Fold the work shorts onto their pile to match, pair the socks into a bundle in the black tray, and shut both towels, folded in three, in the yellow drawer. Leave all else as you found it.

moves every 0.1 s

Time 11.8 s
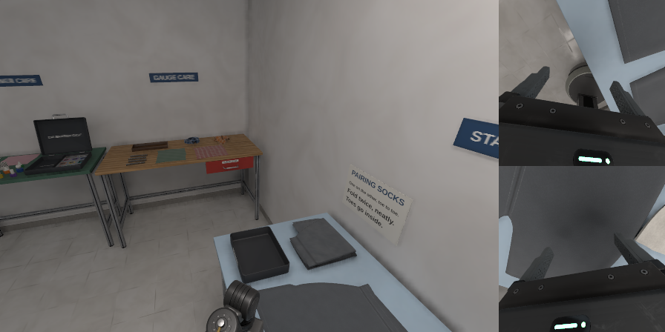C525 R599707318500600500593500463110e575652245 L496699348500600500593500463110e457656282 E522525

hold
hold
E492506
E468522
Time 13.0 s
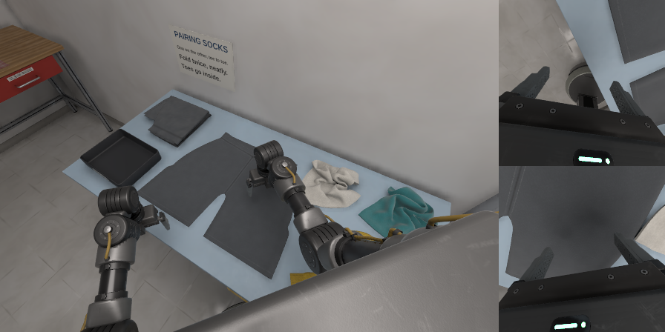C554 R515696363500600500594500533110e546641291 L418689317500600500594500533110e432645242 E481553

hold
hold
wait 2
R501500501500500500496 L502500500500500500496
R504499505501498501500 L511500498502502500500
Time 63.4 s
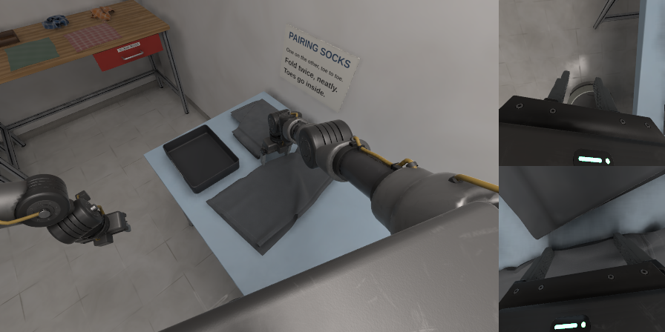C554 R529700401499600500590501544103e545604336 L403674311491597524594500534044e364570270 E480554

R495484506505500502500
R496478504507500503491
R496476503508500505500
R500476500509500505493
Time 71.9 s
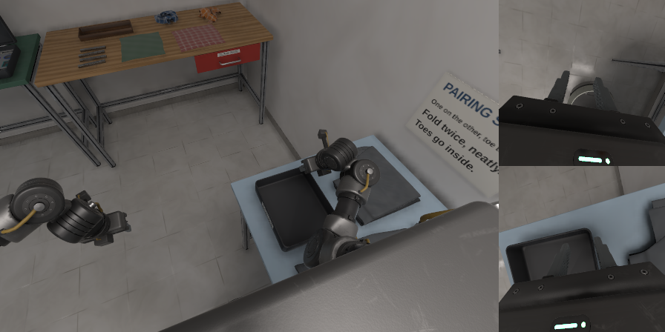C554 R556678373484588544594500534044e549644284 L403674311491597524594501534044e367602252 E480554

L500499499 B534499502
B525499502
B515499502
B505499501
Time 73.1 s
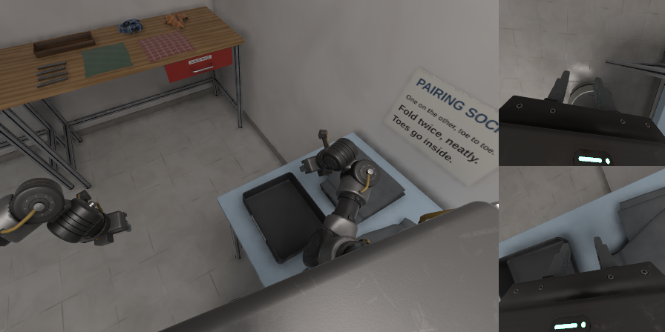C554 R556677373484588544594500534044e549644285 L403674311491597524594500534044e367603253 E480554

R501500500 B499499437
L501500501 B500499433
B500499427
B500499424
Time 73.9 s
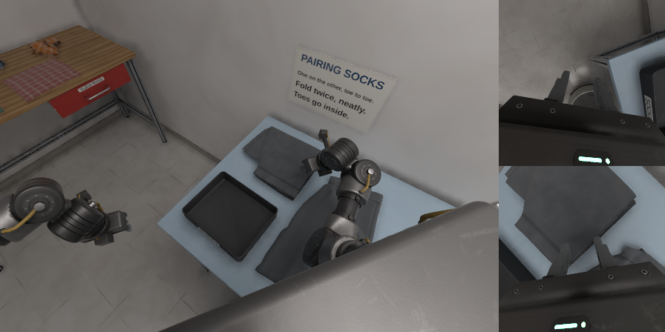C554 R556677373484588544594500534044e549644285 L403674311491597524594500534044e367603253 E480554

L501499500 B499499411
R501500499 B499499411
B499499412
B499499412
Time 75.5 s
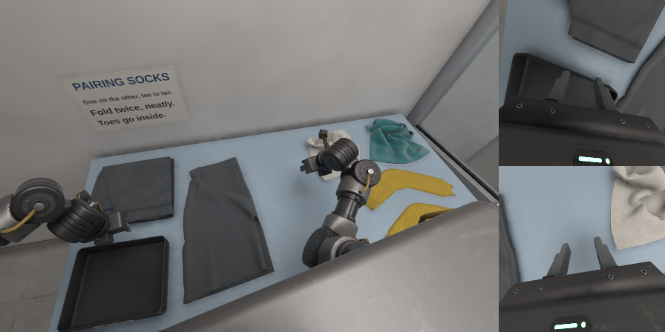C554 R556677373484588544594500534044e548644285 L403674311491597524594500534044e367603253 E480554

R499500500 B499499480
B499499488
R498499499 L499500498 B501499494
B510499499
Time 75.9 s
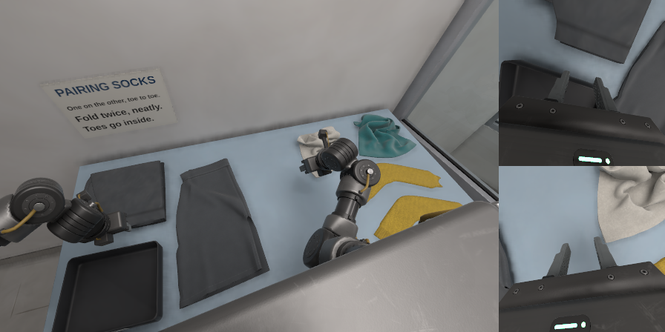C554 R556677373484588544594500534044e549644285 L403674311491597524594501534044e367603253 E480554

L499500500 B524499502
B536499506
B536500512
B525500512
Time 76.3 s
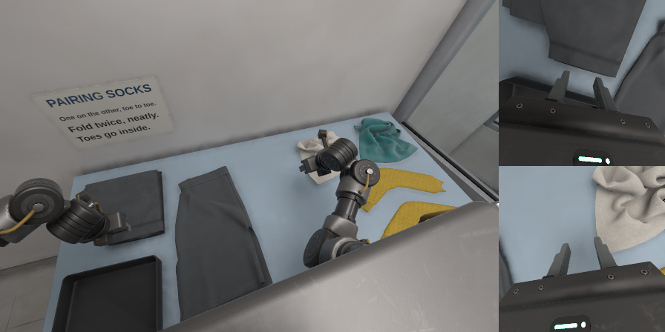C554 R555677373484588544594500534044e548644287 L403674311491597524594501534044e366603254 E480554

R500498498
hold
hold
hold
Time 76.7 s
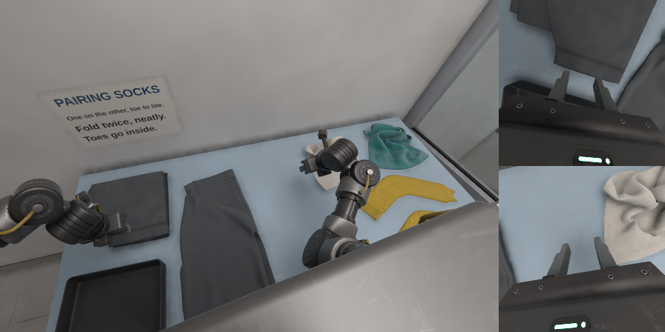C554 R556677374484588544594500534044e549644286 L403674311491597524594500534044e367603253 E480554

hold
hold
hold
R500498498
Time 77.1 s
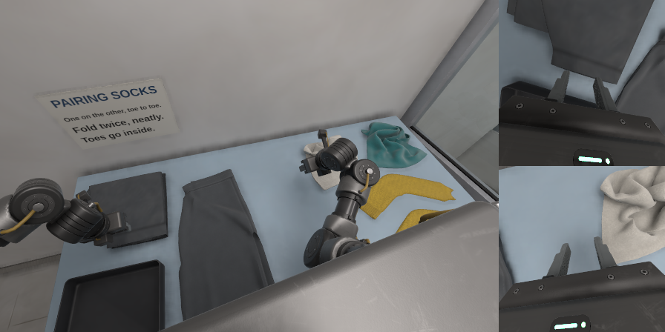C554 R556678373484589544594500534044e549644283 L403674310491597524594500534044e367602250 E480554

hold
hold
E501500
E516500
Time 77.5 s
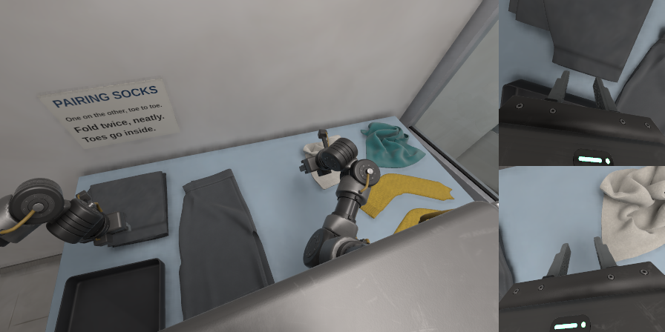C554 R556677374484588544594500534044e549644285 L403674311491597524594500534044e366603253 E480554

E544500
E576500
E596500
E595500
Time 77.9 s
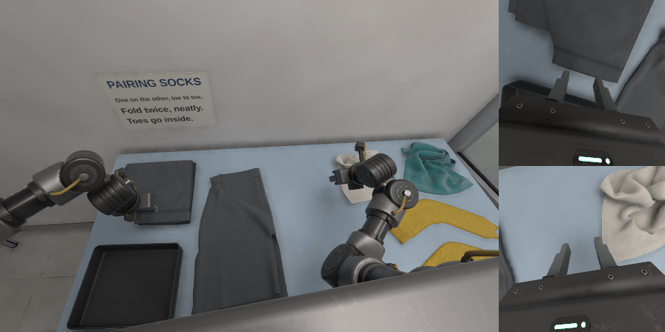C554 R581677361493588546599500516044e558644275 L420674328496597525599500516044e373602277 E491554

E571500
hold
hold
hold
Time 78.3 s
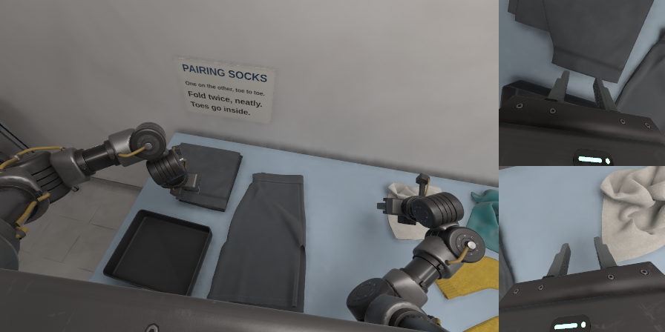C554 R616677332506588546599500486044e569644256 L452674347503597526599500486044e392602312 E508554

hold
hold
hold
R499500501 L501500501
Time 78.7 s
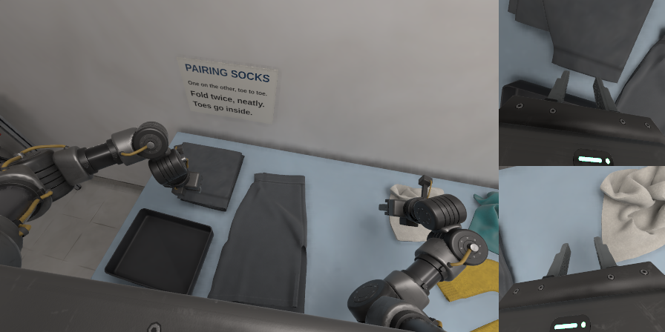C554 R616677331507588546599500486044e569644256 L452674348503597526599500486044e393602313 E508554

R492499505498500500500 L507499503e506495507
R484499510496500500500 L513498506499500500497e512490514
R479499514495500501500 L517497509e516487518
R478499515495500501500 L518497510e517486518
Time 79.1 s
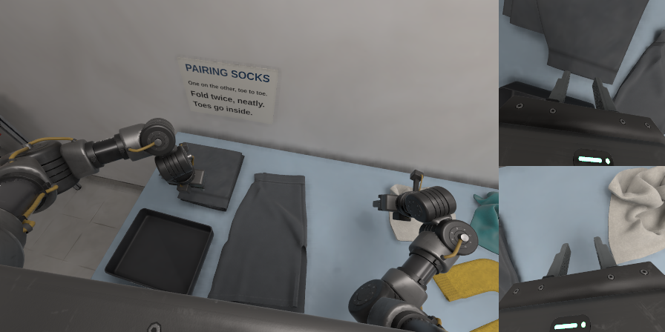C554 R611677335507590542599500486044e570644257 L457673350503597525599500486041e397599317 E508554

R477498516495499501500 L519497511499499500500e518487517
R476497515495499501500 L519497511e520486517
R475497516495500501500 L520497510499500500500e521485517
R473498518494500501500 L521496511499500500500e523484517
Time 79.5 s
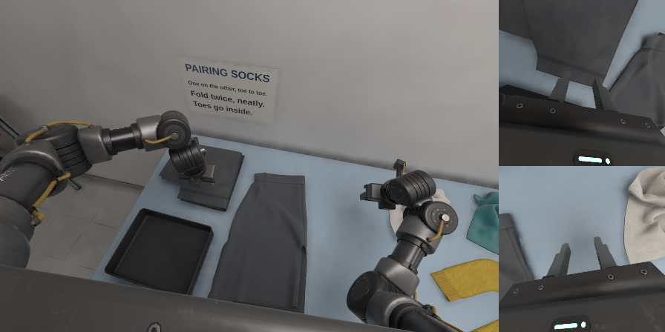C554 R602676341505593536599500486044e569643261 L464672354503597524599500486041e405594324 E508554

R472498519494500501500 L523497512499500500497e525485516
R471498519494499501500 L523497513499500500500e526487514
R470497519494499501500 L524496513499500500500e527490512
R470496520493500501500 L524496513499499500497e527493510
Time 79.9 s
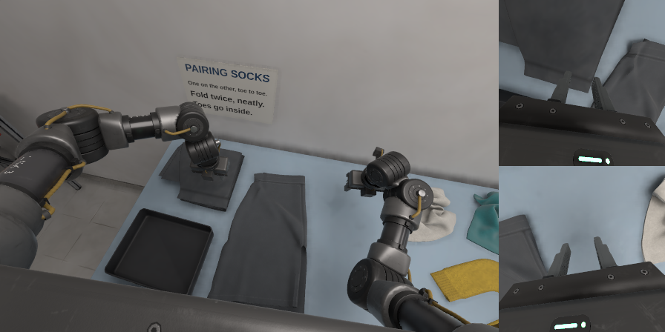C554 R591675348504596529599500487044e569640267 L472671358503597522599500486038e415588330 E508554

R469496520493500501500 L524496512499499500500
R470497520493499501497 L524496513499500500500
R470497520494499501500 L524496513499500500500
R471497519494500501500 L524497512499500500497
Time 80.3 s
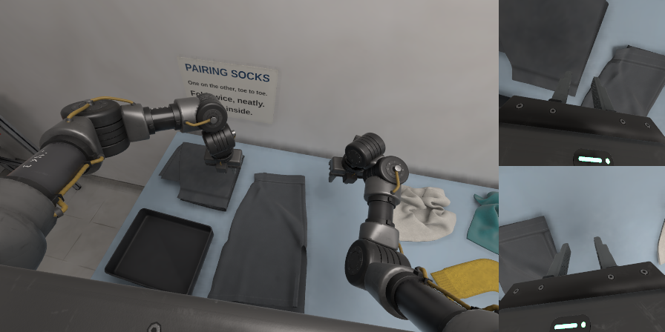C554 R578674357503598518599500487044e569634277 L484670364502598520599500487036e426586333 E508554

R472497518494500501500 L523497512499499500500
R472497518494500501500 L522496512499500500500
R473497517495499501500 L521496511499500500500
R475497516495499501500 L520497510499500500500
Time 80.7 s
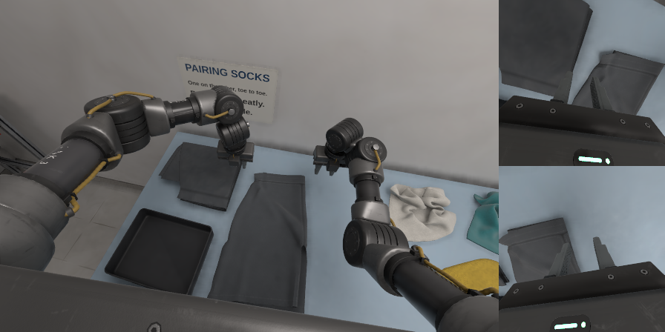C554 R566673365502600509599499488041e567627287 L493668369502598519599500487033e437585334 E508554

R476497515495499501500 L519498510
R477496515495500501500 L518497510499499500497
R479497514495500501500 L517498509
R481497513496500501500 L516497508
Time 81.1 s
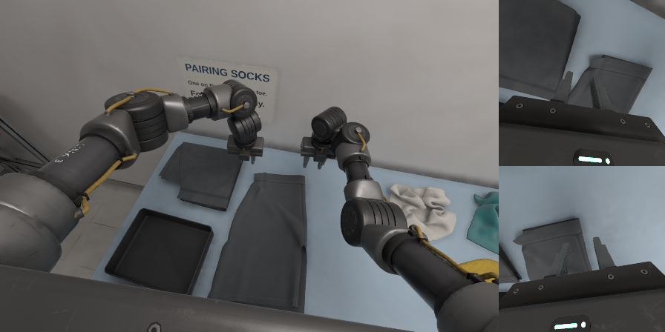C554 R558672370501600503599500488041e565618296 L499667373502598517599500488033e448583334 E508554

R488498508 L510499505
L504499502
hold
hold
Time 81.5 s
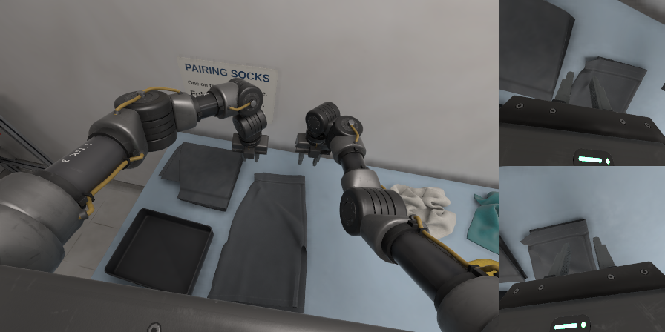C554 R554671373500600500599500488041e564615299 L503667374502598517599500488030e451583334 E508554

hold
hold
hold
R500502500 L500502500
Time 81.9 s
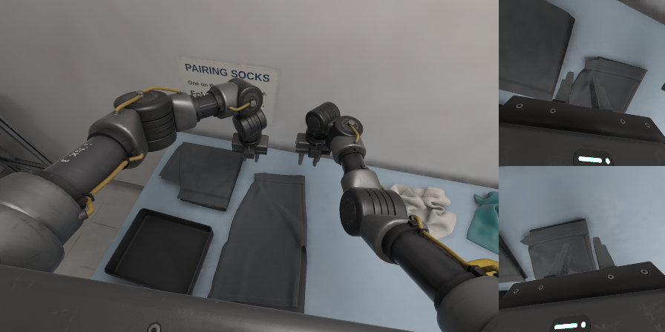C554 R554671373500600500599500488041e564615299 L503667374502598517599500488030e451583334 E508554

R500508500e501505502 L500507499e501506500
R500516500e501514502 L500516499e500514500
R500524499e501521501 L500524500e501522500
R500528500e501522500 L500528501e501525499
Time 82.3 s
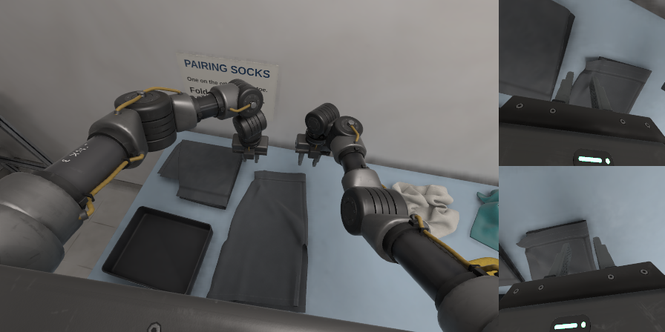C554 R554672373500600500599500488041e565614299 L503668375502598517599500489030e451583334 E508554

R500526500e501521500 L500526500e501524499
R500521500e500521500 L500521500e500521500
R500518500e500521500 L500519500e500520500
R500520500e500521500 L500520499e500521500
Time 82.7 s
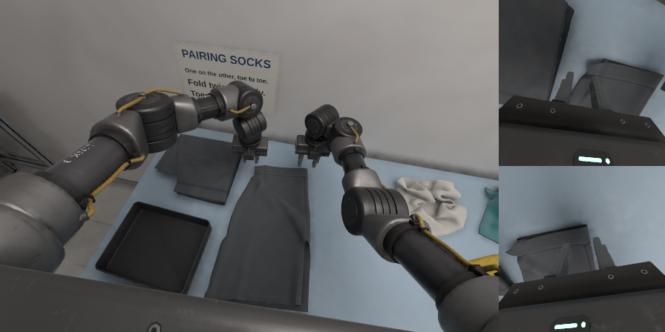C554 R554673373500600500599500488041e565614299 L503669375502598517599500489030e452583334 E508554

R500520500e500520500 L500520500e500521500
R501517500e499520500 L500517500e499519501
R501510500e498518500 L500510500e499513502
hold
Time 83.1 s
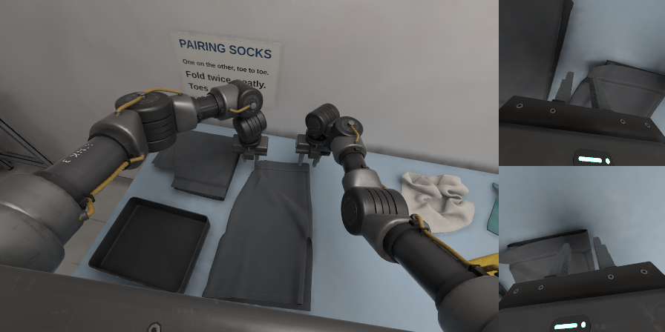C554 R554672373500600500599500488041e565614299 L503668374502598517599500488030e451583333 E508554

hold
hold
hold
hold
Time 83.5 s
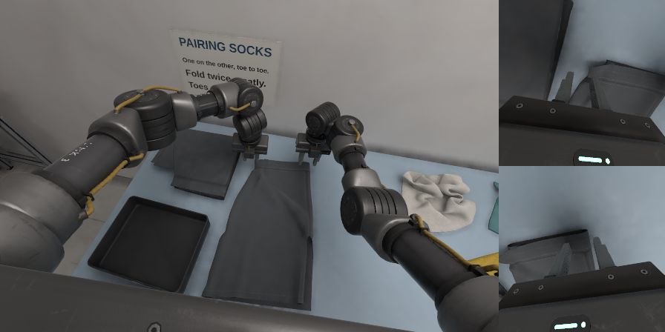C554 R554671373500600500599500488041e565614299 L503667375502598517599500489030e451582334 E508554

R499503500
R499506499
R499508499
R500508500
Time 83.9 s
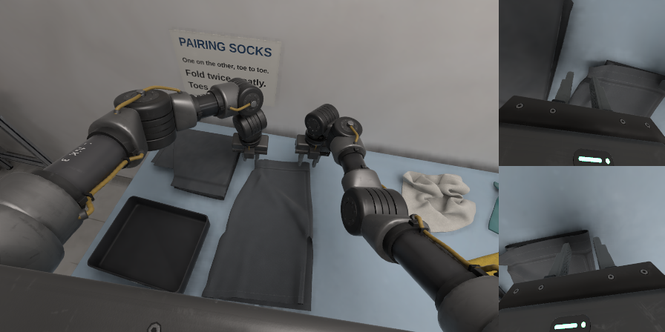C554 R554673373500600500599500488041e565615299 L503667374502598517599500488030e451582334 E508554

R500508501
R499508500
R499508500
R499506500
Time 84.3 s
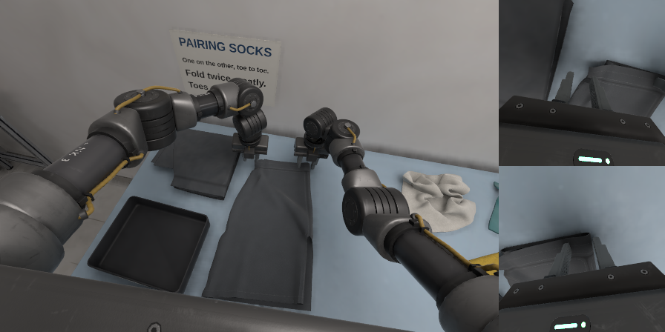C554 R553676373500600500599500488041e566614299 L503667374502598517599500489030e451582334 E508554

R500504500
hold
hold
hold
R501500500500500500494
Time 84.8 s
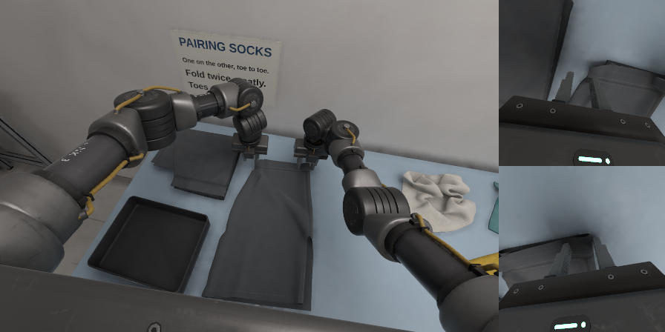C554 R553678373500600500599500488041e566614300 L503667375502598517599500489030e451582334 E508554

R502500500500500500488
R503500499
R504500499500500500490
R504500499
